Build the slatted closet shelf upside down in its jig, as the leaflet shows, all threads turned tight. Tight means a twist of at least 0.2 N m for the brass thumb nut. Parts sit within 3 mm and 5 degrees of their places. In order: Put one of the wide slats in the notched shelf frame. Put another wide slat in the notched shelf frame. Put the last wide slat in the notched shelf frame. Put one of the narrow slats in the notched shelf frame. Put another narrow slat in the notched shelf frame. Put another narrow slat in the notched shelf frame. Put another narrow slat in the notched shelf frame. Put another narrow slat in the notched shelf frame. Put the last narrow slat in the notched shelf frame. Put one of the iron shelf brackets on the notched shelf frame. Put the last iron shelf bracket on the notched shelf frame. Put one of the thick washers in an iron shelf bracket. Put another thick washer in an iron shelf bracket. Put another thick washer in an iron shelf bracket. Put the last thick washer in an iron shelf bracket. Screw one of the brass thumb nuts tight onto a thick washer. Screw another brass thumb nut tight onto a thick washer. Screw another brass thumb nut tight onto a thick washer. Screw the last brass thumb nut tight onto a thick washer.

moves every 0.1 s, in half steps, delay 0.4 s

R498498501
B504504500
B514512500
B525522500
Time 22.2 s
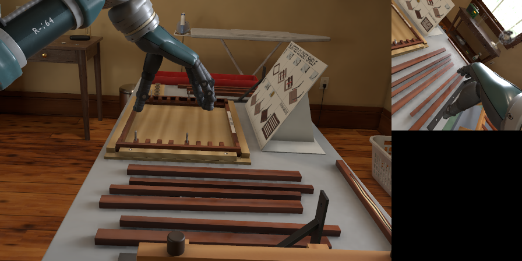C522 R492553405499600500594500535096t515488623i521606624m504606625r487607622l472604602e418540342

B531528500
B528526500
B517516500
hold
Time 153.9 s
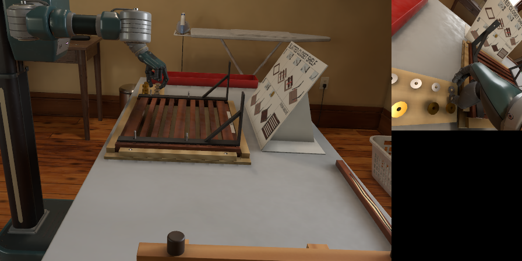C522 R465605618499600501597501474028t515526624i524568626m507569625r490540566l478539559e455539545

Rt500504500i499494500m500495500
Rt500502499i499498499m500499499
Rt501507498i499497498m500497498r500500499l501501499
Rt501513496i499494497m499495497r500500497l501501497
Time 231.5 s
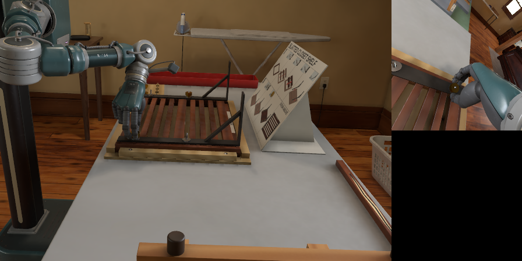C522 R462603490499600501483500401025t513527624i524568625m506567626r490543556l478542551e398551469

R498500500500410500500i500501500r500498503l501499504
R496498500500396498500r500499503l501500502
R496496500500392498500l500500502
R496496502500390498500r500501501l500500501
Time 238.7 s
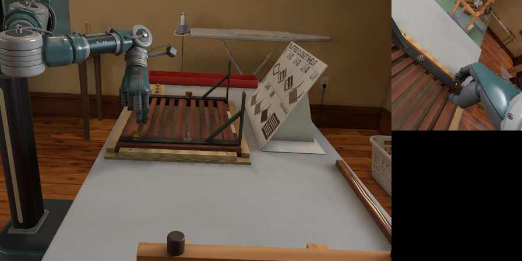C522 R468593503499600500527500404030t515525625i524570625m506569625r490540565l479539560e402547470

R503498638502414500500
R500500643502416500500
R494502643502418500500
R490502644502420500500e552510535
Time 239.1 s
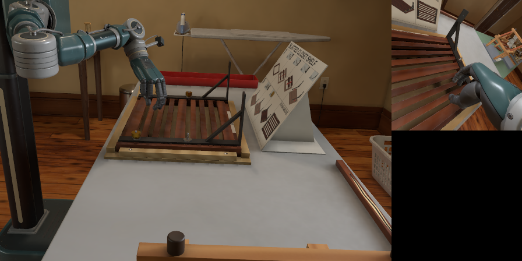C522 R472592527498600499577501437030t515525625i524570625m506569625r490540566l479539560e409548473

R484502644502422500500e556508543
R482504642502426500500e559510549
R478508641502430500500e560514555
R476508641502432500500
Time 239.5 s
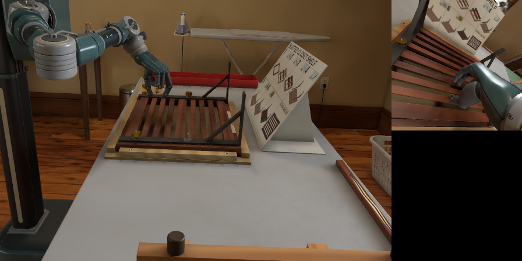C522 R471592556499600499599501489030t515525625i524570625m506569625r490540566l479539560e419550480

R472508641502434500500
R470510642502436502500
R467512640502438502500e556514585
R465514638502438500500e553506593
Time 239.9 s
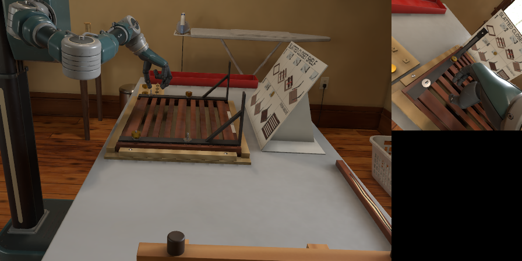C522 R468593580499600499594501533030t515525625i524570625m506569625r490540566l479539560e429552489

R463516636502442500500
R461520636502444500500
R459528633500448500500
R457534621500452500500
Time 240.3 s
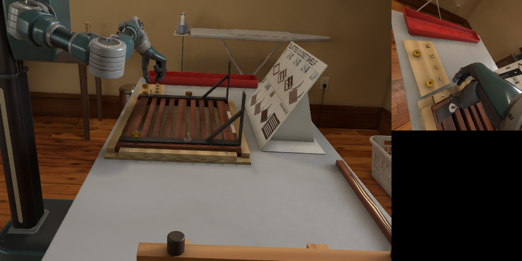C522 R461595611499600499567501575030t515525625i524570625m506569625r490540566l479539560e444555510

R467536590502466500500
R479536556502480500500
R490524525502492500500
hold
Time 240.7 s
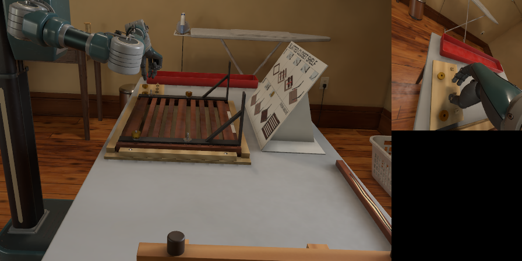C522 R453600637500600499535501594030t515525625i524570625m506569625r490540566l479539560e451558532

R498500500500500500500
R500500500
hold
hold
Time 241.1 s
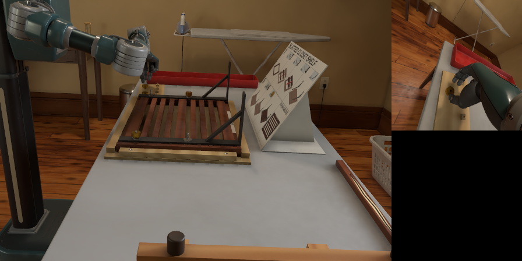C522 R450605645500600500526500597030t515525625i524570625m506569625r490540566l479539560e452561539

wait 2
R496500500
hold
R498502500
hold
R498500500
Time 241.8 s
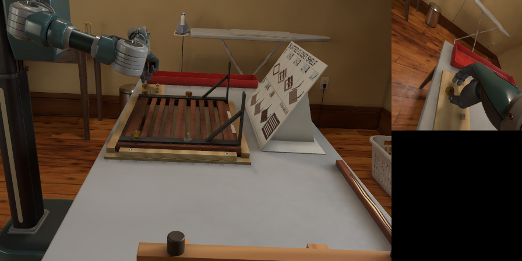C522 R450605645500600500526500597030t515525625i524570625m506569625r490540566l479539560e452561539

hold
R498506500
R498522498
R498532498t500506500i500495500m500495500
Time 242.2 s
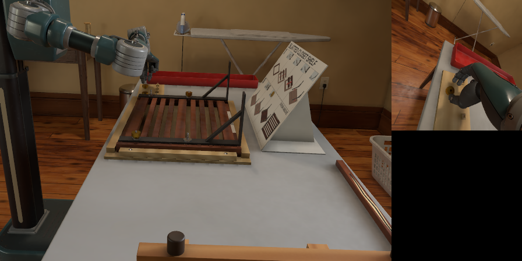C522 R450605644500600500526500597030t515525625i524570625m506569625r490540566l479539560e452561538

R498534500
R498524500t500506500i500495500m500495500e498506498
Rt500502500i500494500m500495500
Rt500502499i500499499m500499499
Rt500510497i499496499m500496498r500500499l500501498
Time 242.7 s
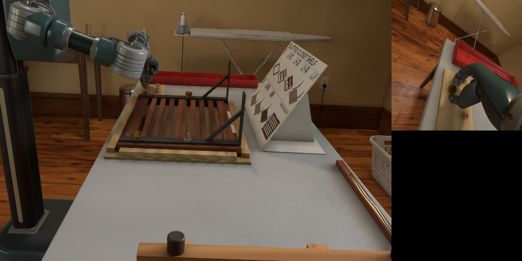C522 R450610644500600500526500597025t515528625i524567626m506567626r490540566l479539560e451564538

R498502502t501519494i498494498m500493497r500500497l500500497
Rt502523492i498490497m500490496l501500497
Rt502521493r500500497l501500497
R498498502i499490497r500500497
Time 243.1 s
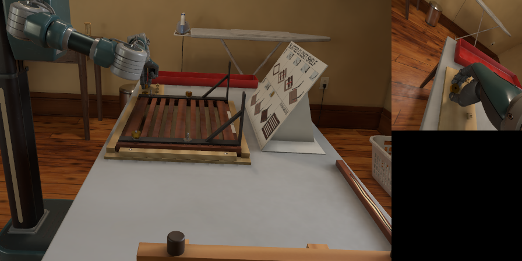C522 R450612644500600500526500597020t515529625i524564625m506564625r490540566l479539560e451564538

R498484502l500500498
R500466498r500500497l500500498
R508444475t501514496i499493498m499492497l500500498
R517432444500500500500r500501497l500501498
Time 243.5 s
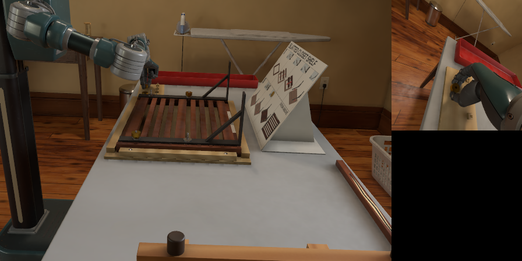C522 R450612644500600500526500597018t515531624i524564625m507564625r490540562l479539556e451564538

R525438409l500501498
R531452386
R536466374t502517495r499501499l500501499
R538472372t502519493i498491497m500491496l500501499e450474380
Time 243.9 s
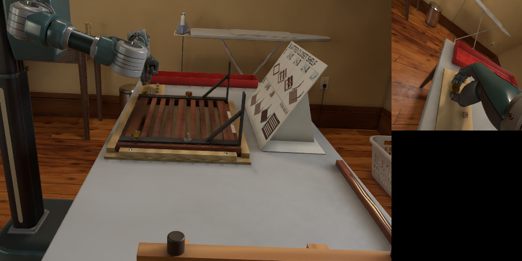C522 R451604641500600500526500597018t515531624i524563625m506564625r490540559l479539553e451559533

R538480370t502521493i498490497m500490496r500501499l500501499e441476385
R538482372r500502499
R538488372t502514496i499493498m500492497
R540490372
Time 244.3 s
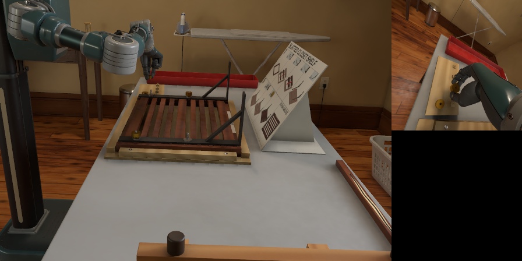C522 R458595618500600500526500597018t515531624i524563625m506564625r490541557l478541552e444553509

R540492370
R538492372
R538494372e432488444
R540496372e441484455
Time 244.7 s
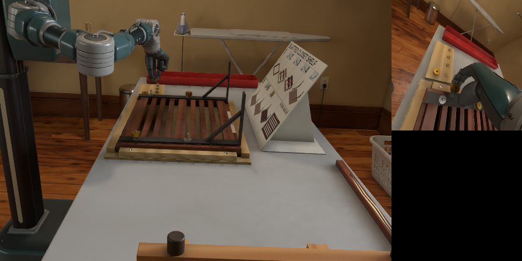C522 R466592592500600500526500597018t516531624i524563625m506564625r490543556l478542551e430551490

R540496370
R540496372
R538498372
R538500372
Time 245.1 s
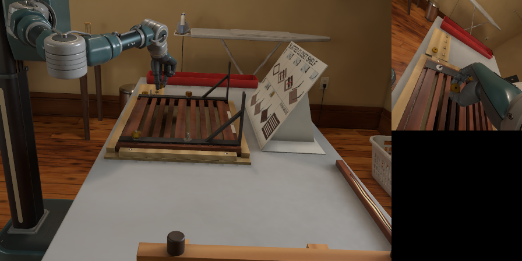C522 R474591566499600501526500597018t516531624i524563625m506564625r490543556l478542551e417548478

R538502370
R540502370t501516495e494494497
R540502370t501515495m499493497
R538504372t501516495m499492497
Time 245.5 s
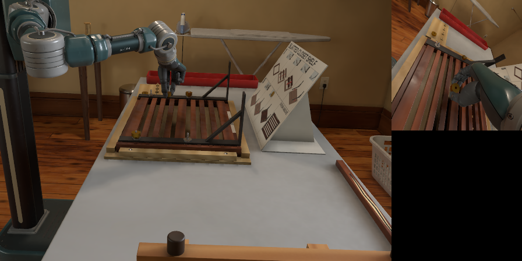C522 R483590539499600501526499597018t516531624i524563625m506564625r490543556l478542551e409548474

R536508376t502518494i498492497
R535510384t502520493i498491497m500490496
R528514411t502521493i498490497
R516514442
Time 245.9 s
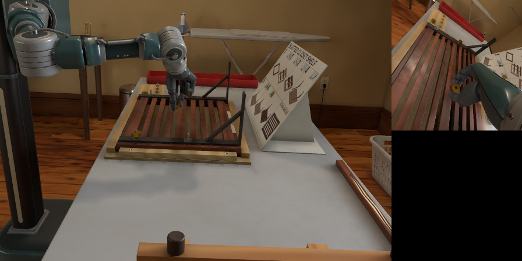C522 R491591513499600501526499597018t516531624i524563625m506564625r490543556l478542551e409547474

R507510473
R501502492t501514496i499493498m500493497
hold
hold
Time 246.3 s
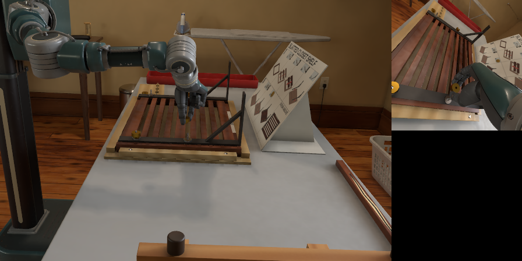C522 R498594491500600501526499597017t516532624i524563625m506564625r490543556l478542551e416548477

hold
hold
R498498504
hold
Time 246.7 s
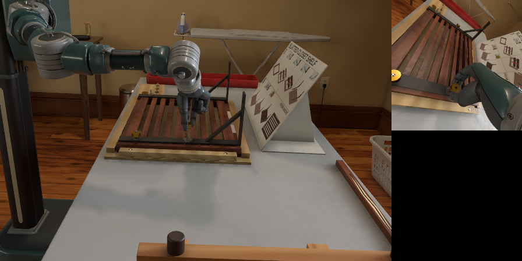C522 R499595489500600500526500597018t515531624i524563625m506564625r490543556l478542551e416549478

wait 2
R500508504500500498500
R500518504
R500520504500500498500
R500516502
R498518502e506502503
R496522502
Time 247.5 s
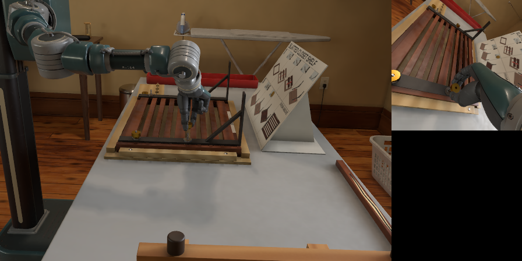C522 R499595489500600500526500597018t515531624i524563625m506564625r490543556l478542551e416549478

R498518502500512500500
R498508502500524500500
R498500502500538498500t501516495
R498500502498544498500t501518494i499492498m500492497
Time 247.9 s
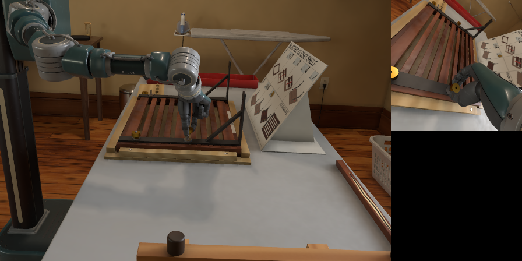C522 R499600489501600500526499597018t515531624i524563625m506564625r490543556l478542551e416550478

R498500502500540500500t500515495i499494498m500493498
R498500502500530500500
R498500502500516500500
Rt502517495i499493498m499492497
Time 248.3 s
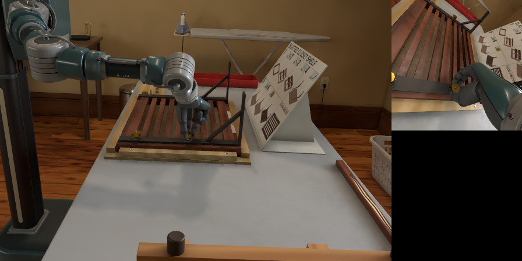C522 R499602489501600500539500592018t516531624i524563625m506564625r490543556l478542551e412551476

Rt503519494i498492498m499490496
Rt503521493i498491497m499489496
hold
Rm500490496
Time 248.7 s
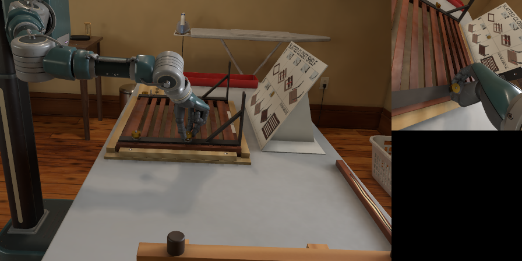C522 R499602489501600500558500581018t515531624i524563625m507564625r490543556l478542551e406550473

hold
R500498504500494500500t501511497i499496499m500495498
R501498508500484500500t499500500i500499500m499500500
R503496510502480502500t500499500i500501500m499501500
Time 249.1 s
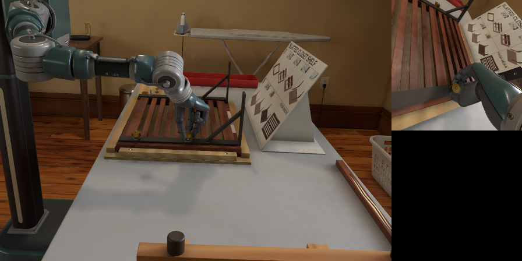C522 R499602489501600500558500581017t515531624i524563625m506563625r490543556l478542551e406550473

R503496512t500499500i500502500m500502500
R500498518500494500500t500500499i500503500m500503500
R489498527t499501499i500503500m500503500
R488500537i500501500
R498498542t500506499e502496500
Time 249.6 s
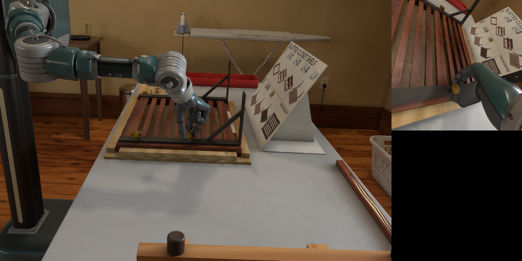C522 R500602490500600501551500586022t516527625i524563625m505564625r490543556l478542551e410551474

R518498538t501508499
R537496527t500509498
R541498504t497509498
R534500477
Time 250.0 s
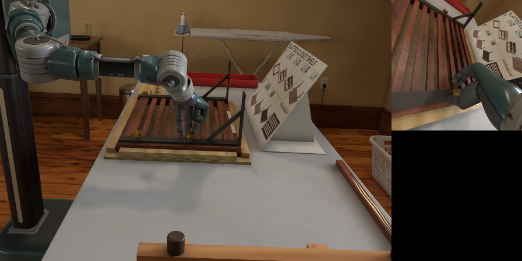C522 R498602494500600500550500587031t515521625i524566625m506567625r490543556l478542551e408551473

R512500463t498499500i500501500r500499502l500499501
R488496461t499496501
R471496473t500494502l500500501
R458500486t501492502r500500501l501500502
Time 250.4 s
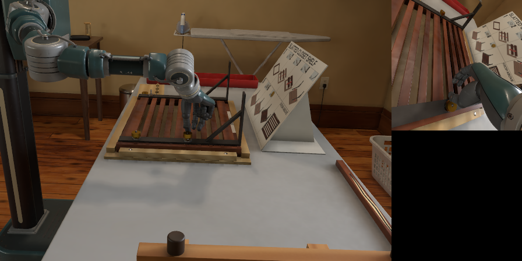C522 R504602499500600500550500587022t517530623i524566625m506567625r490543556l478542551e414551477

R458502506t503491502
R464500526t507494501
R482498538t507498501
R500498542t504501500
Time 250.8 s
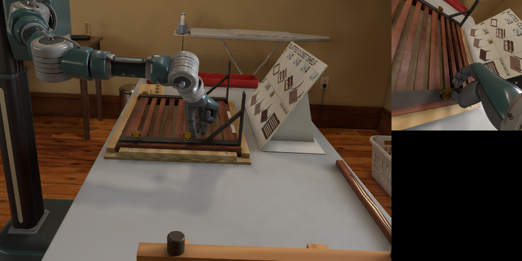C522 R504602491500600500549499587022t511531623i524567625m506567625r490542558l478541552e412551476

R520500536t502503500
R534500523t500504499
R538498500t498505499
R532498475t494505499e534494521
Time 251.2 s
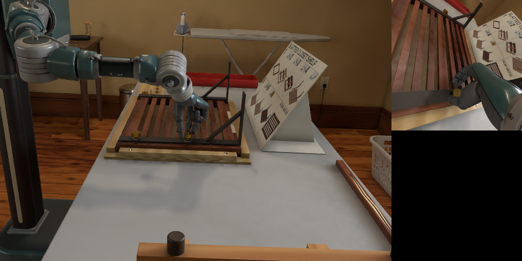C522 R498602495500600500550500587031t517521625i524567625m506567625r490542558l479541553e408551474

R514500460t492502500e521494512
R490500457t492498500
R471502467t494494501
R458500480t497492501
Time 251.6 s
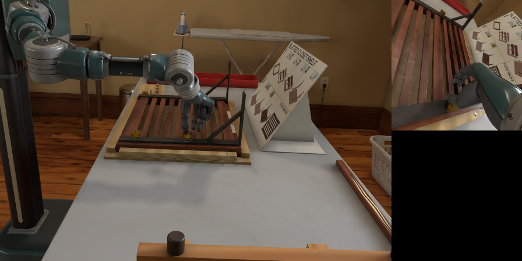C522 R505602499500600501550500587025t522527624i524567625m506567625r490542558l479541553e415551478

R458500500t501490502
R464500522t506492502
R479500536t508497501
R498500542t508501500
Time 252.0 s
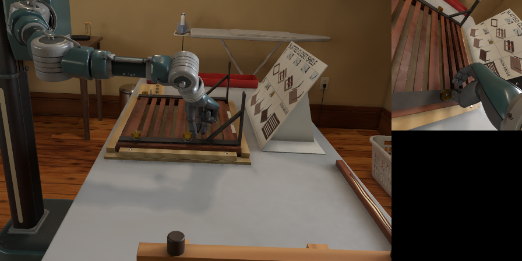C522 R505602492500600500549499587019t511533622i524567625m506567625r490542558l479541553e414551477

R518500536t505504500
R535500525t502507499
R538498502t499509499
R534498477t494509499
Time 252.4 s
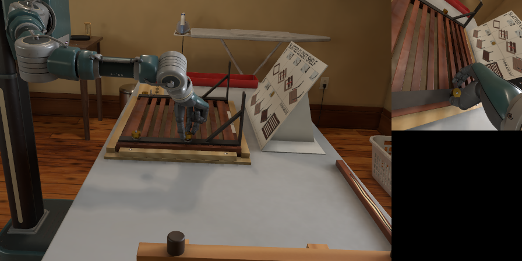C522 R498602495500600500550500587034t514519625i524567625m506567625r490542558l479541553e408550473

R514500458t492504500
R490500457t492500500
R471500467t494496501
R458500482t497492501
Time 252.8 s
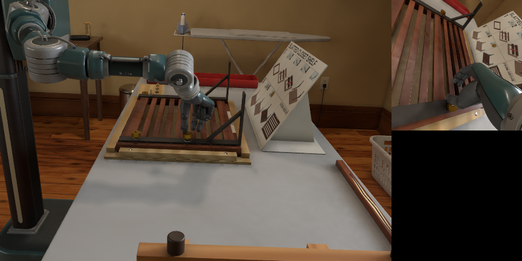C522 R505602499500600500550500587025t523527624i524567625m506567625r490542558l479541553e415551478

R458500500t501490502
R464500520t506490502e468490483
R477500536t510495502e485494491
R496500543t510501501
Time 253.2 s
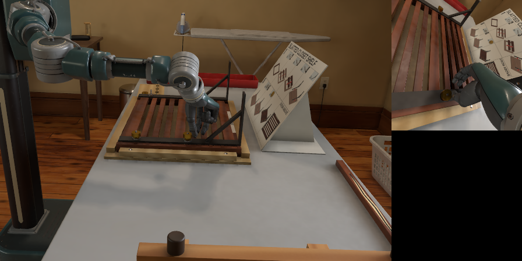C522 R504602492500600501549499587018t510534622i524567625m506567625r490542558l479541553e413551476

R518500538t508505500
R537498525t505508499
R540498502t501510499
R532498477t496509499
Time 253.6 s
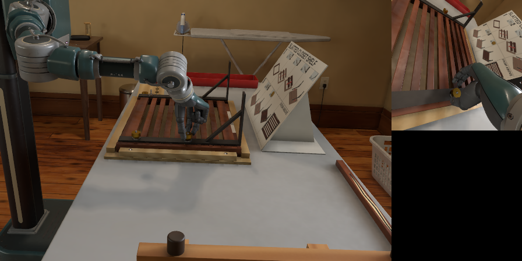C522 R498603495500600500550500587034t513518625i524567625m506567625r490542558l479541553e408550473

R512500459t494504499
R490500457t493500500
R471500467t493495500
R458500480t495491502
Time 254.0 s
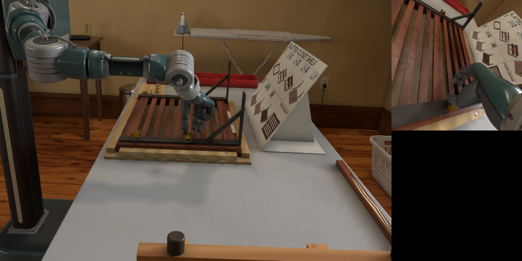C522 R505602499500600500549500587025t523527624i524567625m506567625r490542558l479541553e415551478

R456502498t500487503
R462502518t505485503
R473502535t511488503
R493500547t513497501
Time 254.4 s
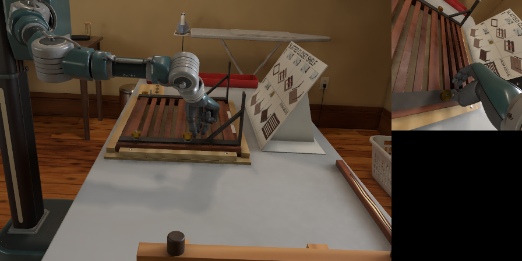C522 R504602492501600501549499587015t511537621i524567625m506567625r490542558l479541553e413551476

R516498545t510504500
R540500534t506508499e545502524
R547500505t501511499
R537498472t497510499
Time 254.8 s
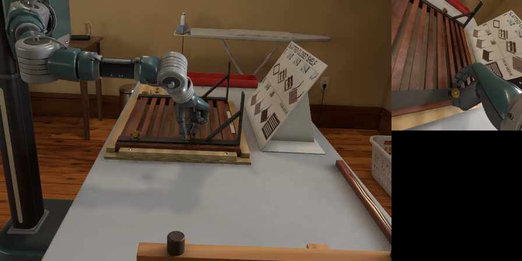C522 R498603494500600500550500587036t512516625i524567625m506567625r490542558l479541553e408551473

R512500453t495505500r500499501l500499501
R484498455t495501500
R465498471t496499500
R459498488t498497500
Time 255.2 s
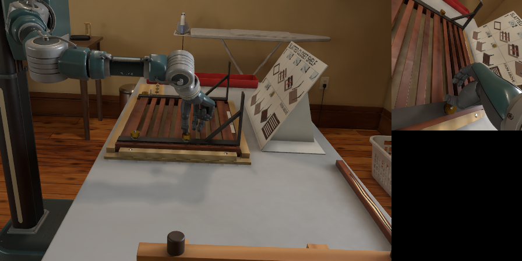C522 R505603500500600500549500587030t522522624i524567625m506567625r490542558l479541553e414551477

R460500506
R466498525t505496501
R480498540t507499501
R497498549t508503500
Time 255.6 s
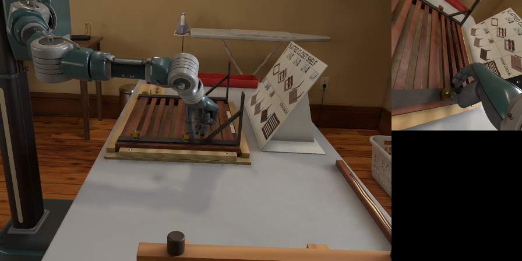C522 R505603492500600500549499587022t514530623i524567625m506567625r490541559l478540554e414551477

R519500546t506507500
R542498536t503509499
R549498509t499510499
R540498474t496506499e543496526
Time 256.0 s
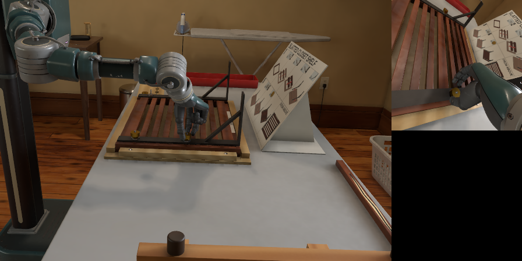C522 R498603493500600500550500587033t512519625i524567625m506567625r490541560l478540554e408551473

R512500457t496500500m501500500r500500502l500500502
R484496457t497498500i500501500r500498503
R465496473t498497500r500498503
R459498488r500499503l501500502
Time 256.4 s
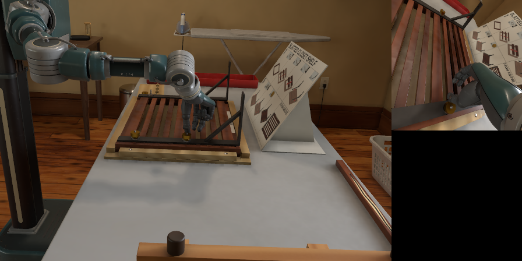C522 R506603499500600500549500587025t519528624i524567625m506567625r490541560l478540554e416552478

R464498497t503496501
R474498497t505498501l500500502
R486496497r500501501l500500501
R496498498
